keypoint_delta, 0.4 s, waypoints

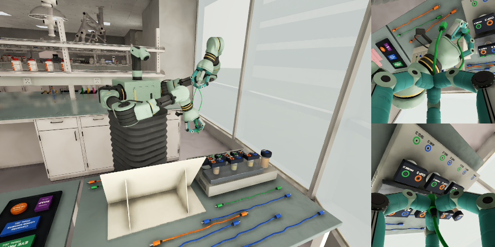R 81 371 956, 41 89 22, 79 -46 39, 8, tips 0 -12 132, 10 6 131, -11 5 131. L 64 136 981, -37 91 -20, 81 42 41, 0, tips 0 7 133, 5 -4 133, -7 -3 133. Base. Camera 658, 1 33 94, 100 -4 0

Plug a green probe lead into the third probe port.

R550563482441515466432534462t500515488i481490483m520490483 L565603515512505505490493491t500482484i479513477m523511478 B500500500
